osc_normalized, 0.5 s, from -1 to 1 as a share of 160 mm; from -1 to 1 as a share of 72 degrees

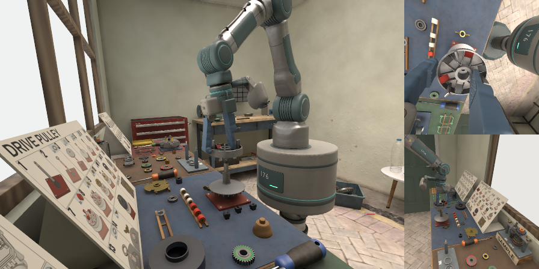R 461 134 172, -16 2 -99, -98 9 16, 66. Base. Camera 789 606 300, -44 -88 -16, -89 46 -5

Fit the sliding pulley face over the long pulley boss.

[0.000, -0.004, -0.249, 0.000, 0.000, 0.000, -0.25, 0.000, 0.000, 0.000]
